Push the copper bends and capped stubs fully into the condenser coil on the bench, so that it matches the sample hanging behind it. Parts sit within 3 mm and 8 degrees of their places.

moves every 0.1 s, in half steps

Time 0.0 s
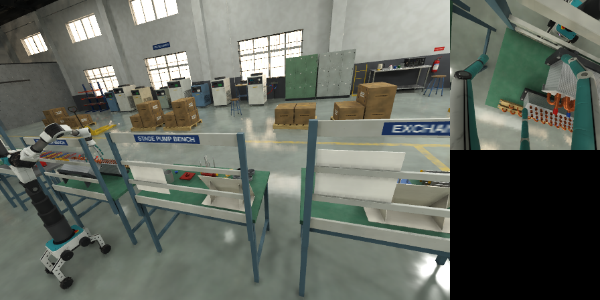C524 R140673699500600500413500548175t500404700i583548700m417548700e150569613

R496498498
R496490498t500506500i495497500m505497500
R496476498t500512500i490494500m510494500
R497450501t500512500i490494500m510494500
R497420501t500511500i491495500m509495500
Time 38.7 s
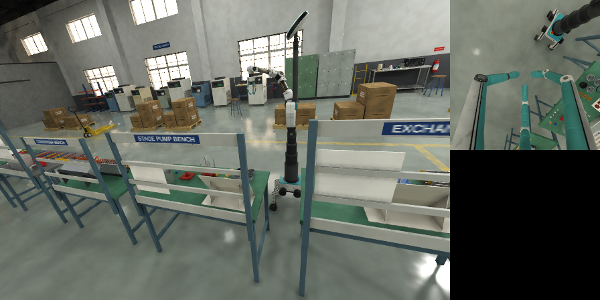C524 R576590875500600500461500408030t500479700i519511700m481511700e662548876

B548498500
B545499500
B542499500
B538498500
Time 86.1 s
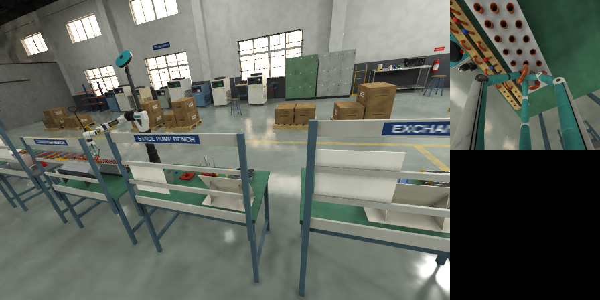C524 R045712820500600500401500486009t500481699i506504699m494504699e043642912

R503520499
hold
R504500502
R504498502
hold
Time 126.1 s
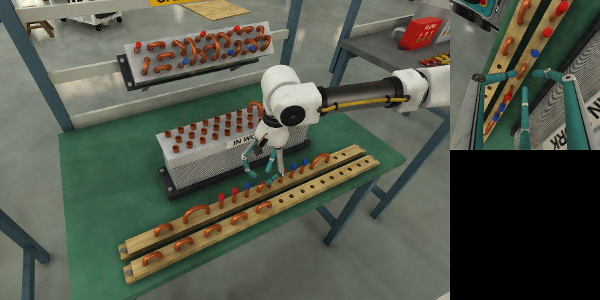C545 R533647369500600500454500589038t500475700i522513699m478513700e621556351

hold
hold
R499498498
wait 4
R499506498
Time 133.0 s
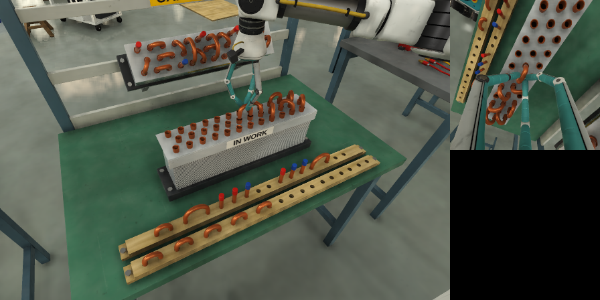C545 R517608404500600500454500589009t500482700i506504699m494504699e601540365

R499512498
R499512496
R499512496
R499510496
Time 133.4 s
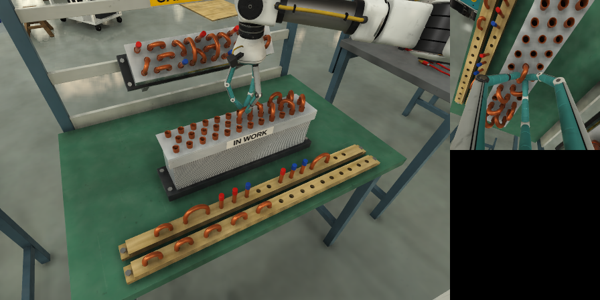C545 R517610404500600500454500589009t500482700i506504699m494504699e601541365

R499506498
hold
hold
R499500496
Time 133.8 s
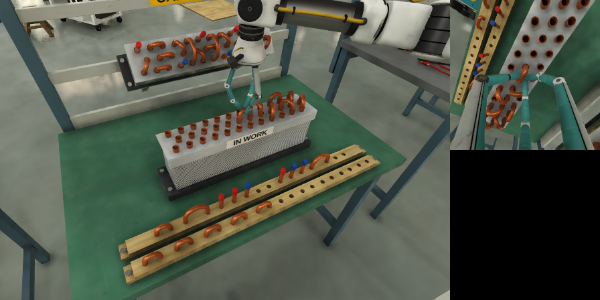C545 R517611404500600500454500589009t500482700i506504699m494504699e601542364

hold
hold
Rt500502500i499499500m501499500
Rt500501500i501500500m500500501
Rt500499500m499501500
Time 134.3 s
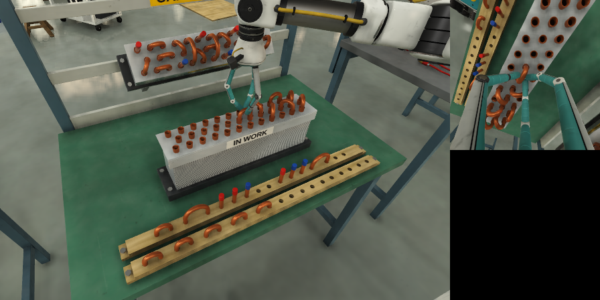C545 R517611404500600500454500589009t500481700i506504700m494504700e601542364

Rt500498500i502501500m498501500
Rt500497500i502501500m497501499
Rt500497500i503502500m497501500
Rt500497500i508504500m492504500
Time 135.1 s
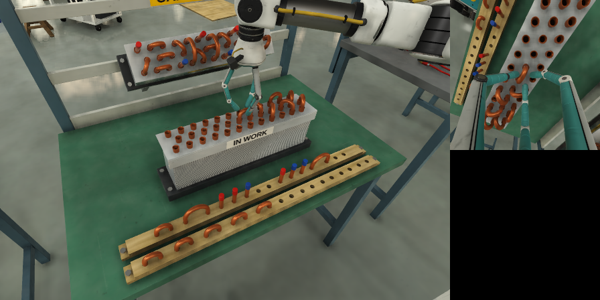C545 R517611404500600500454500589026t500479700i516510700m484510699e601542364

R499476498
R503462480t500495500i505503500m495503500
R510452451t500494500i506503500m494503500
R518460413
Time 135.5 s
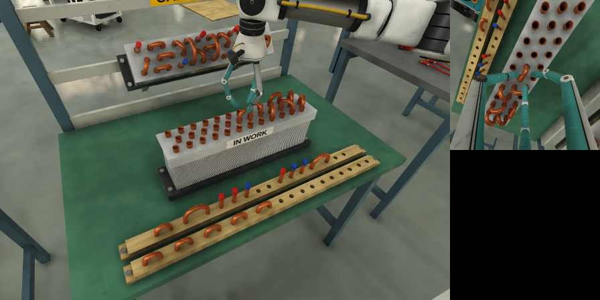C545 R518607401500600500454500589034t500476700i520512700m480512699e602540364

R526476384
R529504366e563508479
R530526364
R531548367
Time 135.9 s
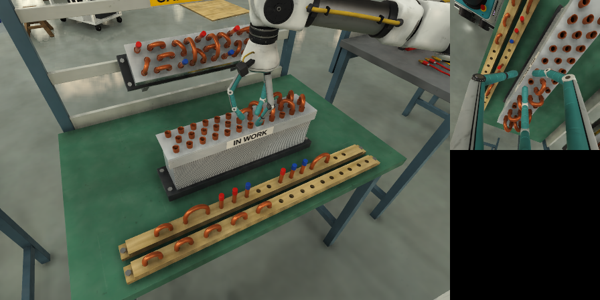C545 R522606382500600501454499589038t500475700i522513700m478513699e612541362

R530566376
R530582385
R528592391
R525600403
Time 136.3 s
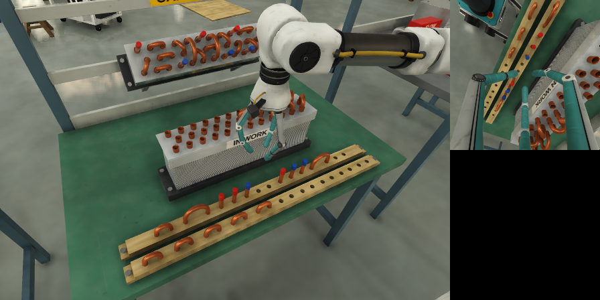C545 R528618363500600500454500589038t500475700i522513700m478513699e619548356

R521606417
R516610441
R510612464e510540472
R505600482e504532480
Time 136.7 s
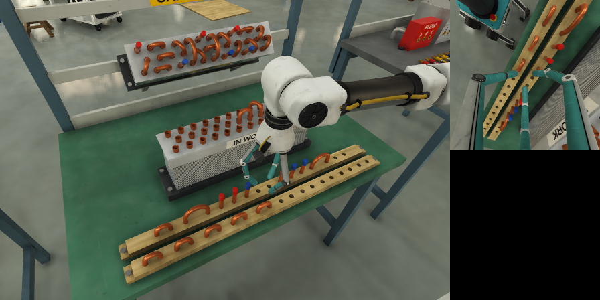C545 R531636352500600500454500589038t500475700i522513700m478513699e622556351

R502576491
R499548496
R498524499
hold
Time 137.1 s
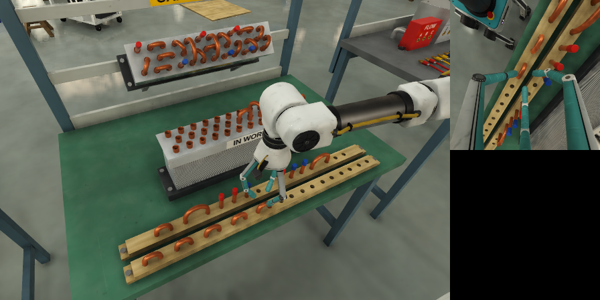C545 R531647351500600500454500589038t500475700i522513700m478513699e621560349

hold
hold
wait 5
R499508498
R499516498
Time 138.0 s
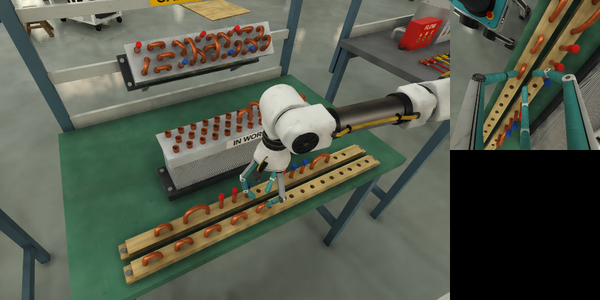C545 R531648351500600500454500589038t500475700i522513700m478513699e621560349

R499522496
R499518496
R499512496
R499508498
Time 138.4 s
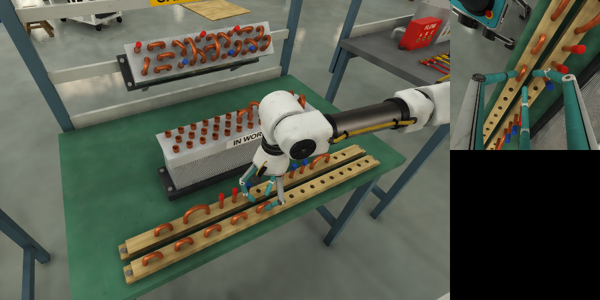C545 R531651351500600500454500589038t500475700i522513700m478513699e621561348

hold
hold
hold
Rt500504500i497499500m502499500
Rt500506500i495497500m504498500
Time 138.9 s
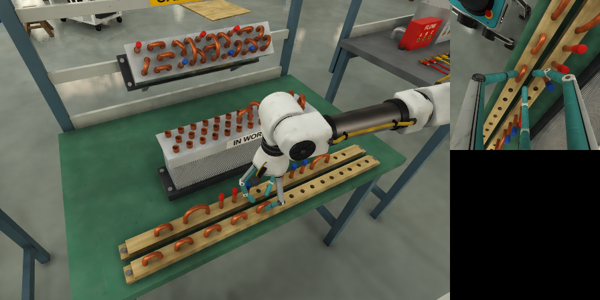C545 R531651351500600500454500589037t500475700i522513700m478513699e620561348

Rt500506500
Rt500506500i495497500m504498500
Rt500506500i495497500m504498500
Rt500501499i495497500m504498500
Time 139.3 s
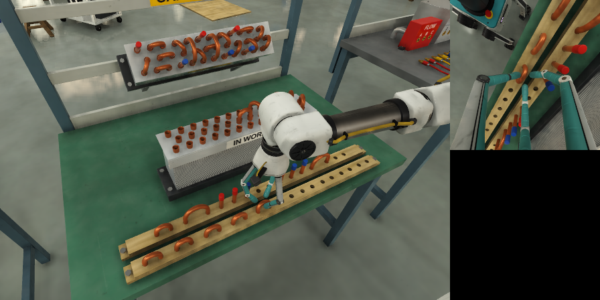C545 R531651351500600500454500589023t500483700i515509700m483510699e620561348

Rt500500499i495497500m504498500
Ri495497500m504498500
Ri495497500m504498500
Ri495497500m504497500
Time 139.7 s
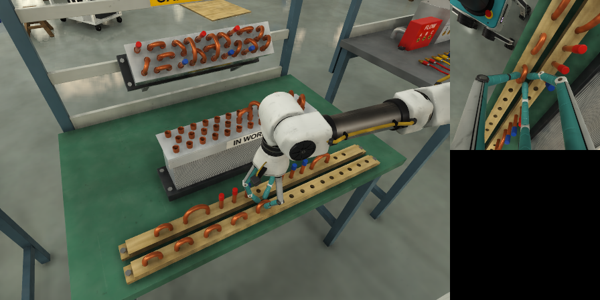C545 R531652351500600500454500589015t500482700i509505700m488507699e621561348

Ri495497500m504497500
Ri500500499m504497500
Ri501500499m504498500
Rm504498500
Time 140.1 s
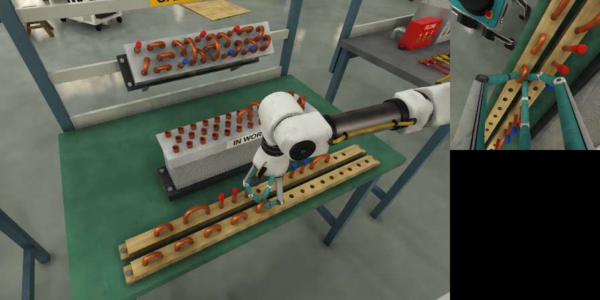C545 R531651351500600500454500589011t500481700i507505699m493505700e620561348

Rt500503499i496497499m502499499
Rm500498499
R499498496
R502498491i499498499
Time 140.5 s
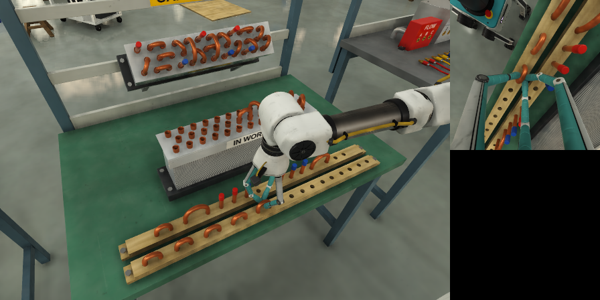C545 R531651351500600500454500589009t500482699i506504699m493504699e620561348

R504496486i499498500
R506484486
R503468491
R501442496
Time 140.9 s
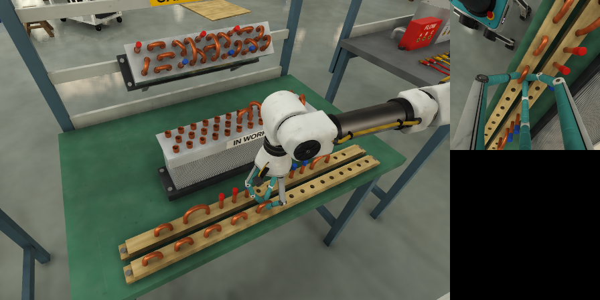C545 R532649350500600500454500589009t500482699i506504700m493504699e622561348

R498418499
R497394503
R491380513500504500500e504450526
R488384522500516500500e498450528
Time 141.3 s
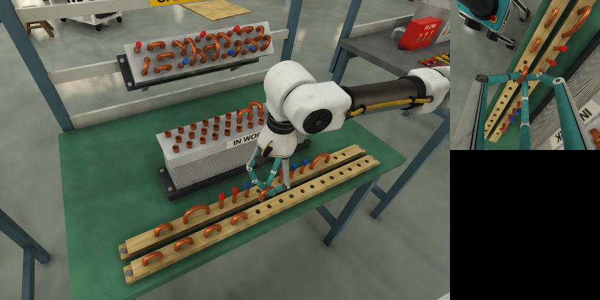C545 R531632351499600500455499589009t500482699i506504700m493504699e623556351

R484394532499530498500
R478408540499540498500
R475414549499546498500
R472418554500548500500
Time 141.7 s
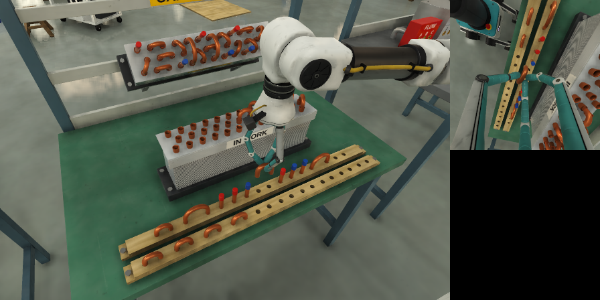C545 R528617358500600500475500597009t500482699i506504700m493504699e620550355

R472420559500550500500
R470422559500550500500
R469426564500550500500
R468436566500550500500
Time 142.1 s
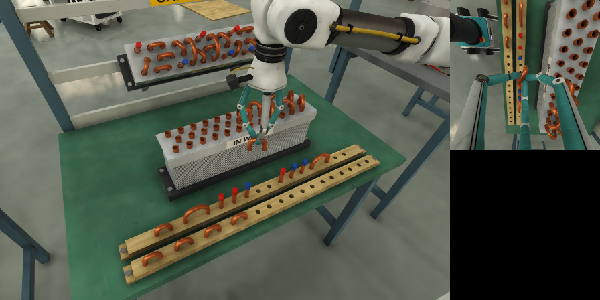C545 R523605368500600500504500600009t500482699i506504700m493504699e614546359

R465446571500550500500
R464456575502550499500
R461466580502548499500
R460478583502548499500e451486517
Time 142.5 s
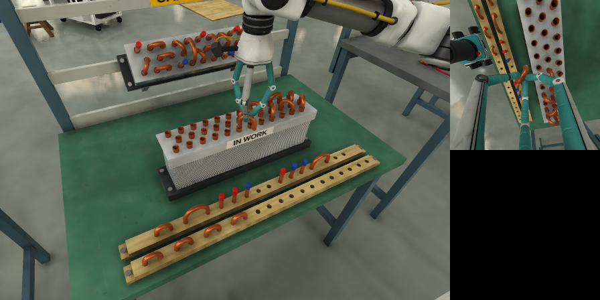C545 R517598381500600500531500595009t500482699i506504700m493504699e606544362

R462490582502548499500
R467512570502540499500
R472532554502532499500
R483542532
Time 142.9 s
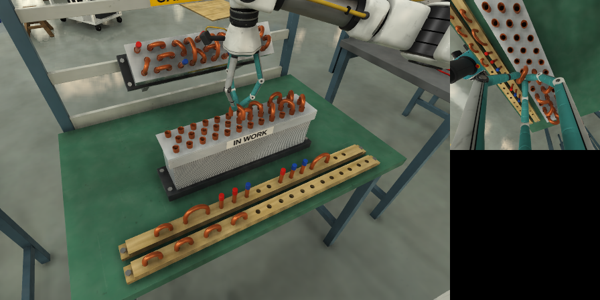C545 R512601393501600500552500586009t500482699i506504700m493504699e598543364

R492540515
R499528502502502501500
R499514498
hold
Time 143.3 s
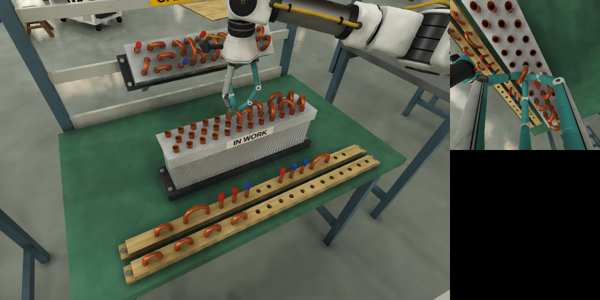C545 R511606394500600500554500584009t500482699i506504700m493504699e597546363

hold
R499498498
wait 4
R497502497
R496506499500498500500
R496512499
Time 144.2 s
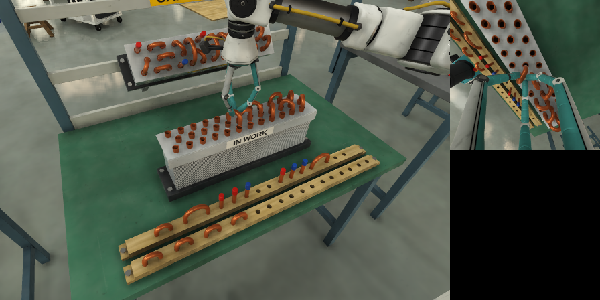C545 R511606395500600501553500585009t500482699i506504700m493504699e597546363

R496512499
R497512497
R499512496
R499512496
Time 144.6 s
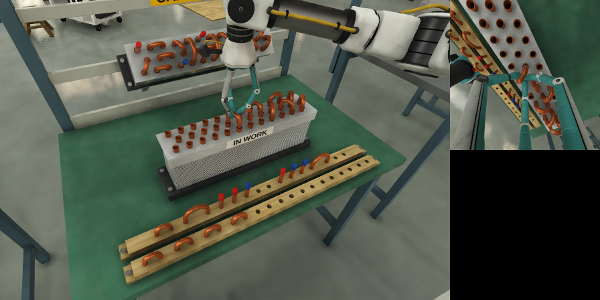C545 R511609395500600500553500585009t500482699i506504700m493504699e596547363

R499512498
R499510498
R499508496
hold
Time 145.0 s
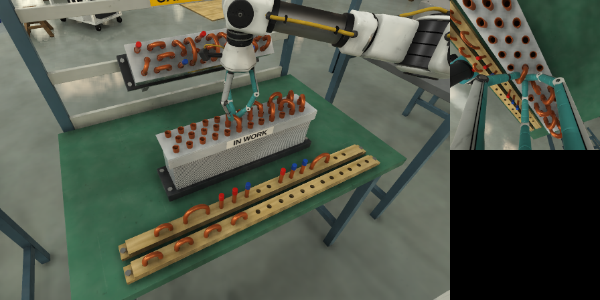C545 R511611395500600500553500585009t500482699i506504700m493504699e596548363

hold
R499500498
hold
hold
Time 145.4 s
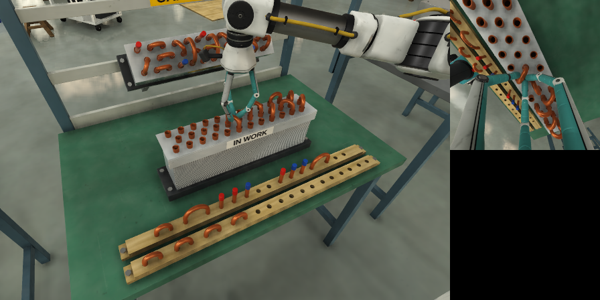C545 R511611395500600500553500585009t500482699i505504700m493504699e596548363

Rt500501500i500499500
Rt500501500i501500500m501500500
Rt500499500i501501500m499501500
Rt500498500i502501500m498501500
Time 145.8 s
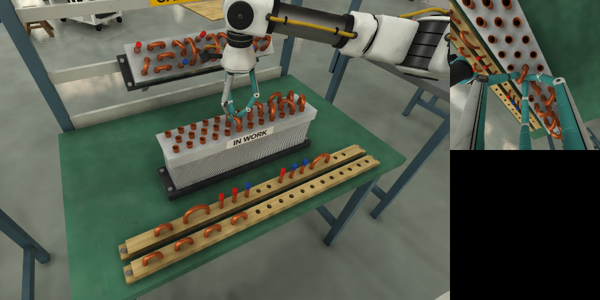C545 R511611395500600500553500585011t500480700i506505700m493505699e596548363

Rt500497500i502501500m497501500
Rt500497500i503501500m497501500
Rt500497500i508504500m492504500
Rt500499500i509504500m493504500
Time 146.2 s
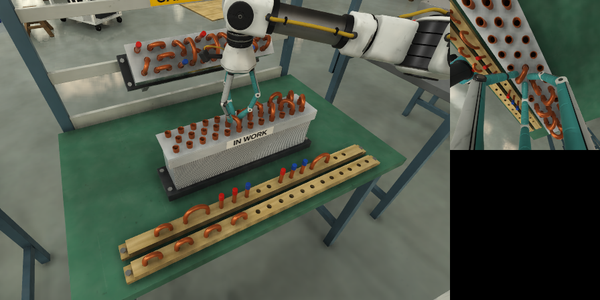C545 R511611395500600500553500585022t500477700i512508700m486508699e596548363

Rt500502500
Rt500504500
R499490496
R499476496
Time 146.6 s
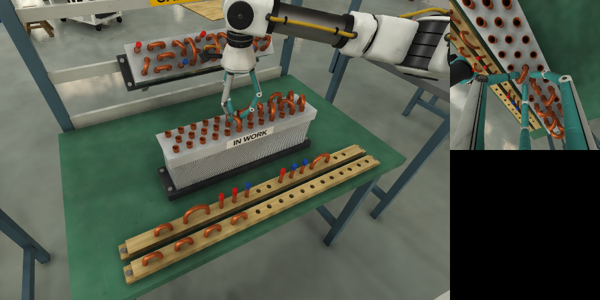C545 R511611395500600500553500585026t500480700i517510700m483509699e596548363

R500462487500494500500t500494500i506503500m495503500
R499452469500486500500
R498458444500474500500
R497472420500462500500m498501500e519492501
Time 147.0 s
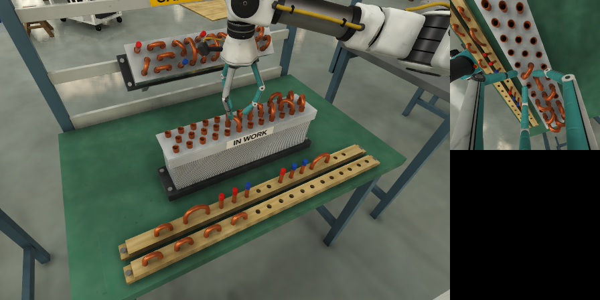C545 R510604390500600501545500589038t500474700i522513700m478512699e597546363

R498492402500456500500e522500498
R500506396499452498500
R501518398498450499500
R502528401498448499500
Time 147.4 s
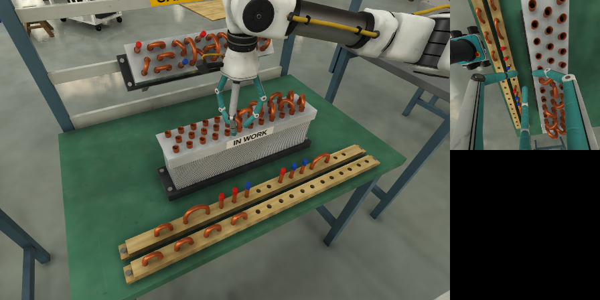C545 R511605374500600501519499598038t500474700i522513700m478513699e600547363

R503540405498448501500
R504550409500450500500
R505558413500450500500
R506564415500450500500
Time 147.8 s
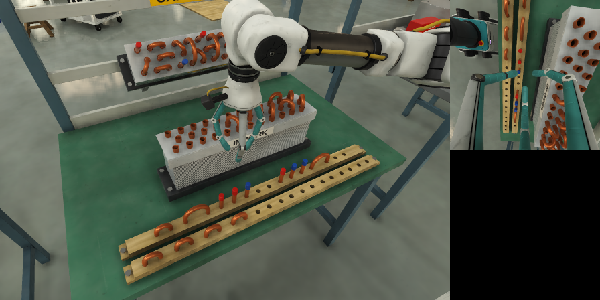C545 R512614359500600501490499600038t500474700i522513700m478513699e602551360

R505568417498450501500
R505570419498450501500
R505576427500452500500e509528483
R504582438500460500500
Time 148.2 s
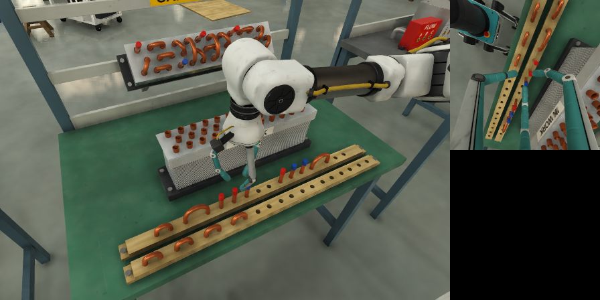C545 R513626347500600500463500593038t500474700i522513700m478513699e603557357

R505592453500470500500
R502600470
R502596485
R500576494
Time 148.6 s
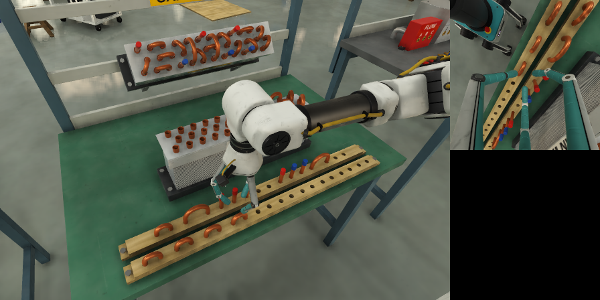C545 R513642342500600500454500589038t500474700i522513700m478513699e603563354

R499550496
R499524498
hold
R499502498
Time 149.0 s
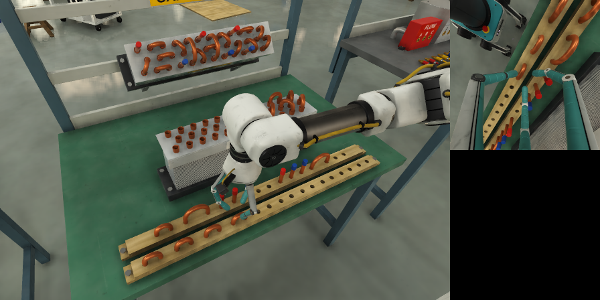C545 R513647342500600500454500589038t500474700i522513700m478513699e603566352

hold
hold
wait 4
R499506498
R499514498
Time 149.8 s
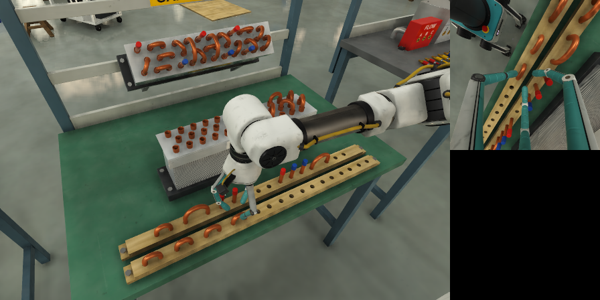C545 R513648342500600500454500589038t500474700i522513700m478513699e603566352

R499520498
R499520498
R499514498
R499508498
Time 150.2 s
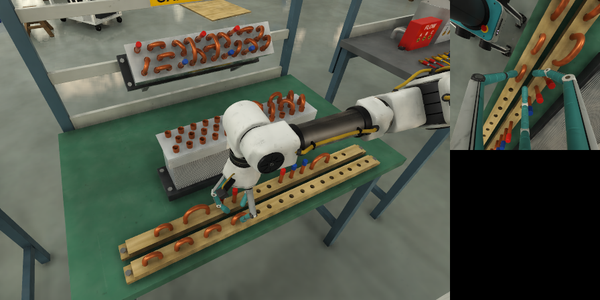C545 R513651342500600500454500589038t500474700i522513700m478513699e603567351

R499502498
hold
hold
Rt500505500i495498500m504498500
hold
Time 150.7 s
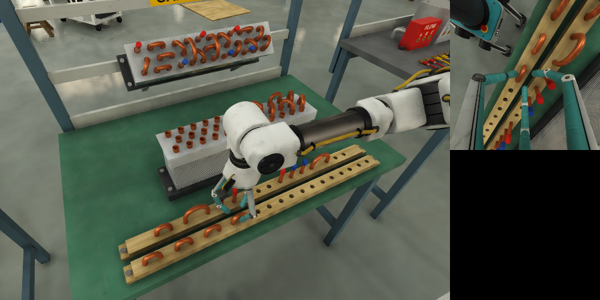C545 R513651342500600500454500589033t500477700i520512700m480512699e603567351

Rt500505500i495497500m504498500
Rt500505500i495497500m504498500
Rt500505500i495497500m504498500
Rt500505500i495497500m504498500
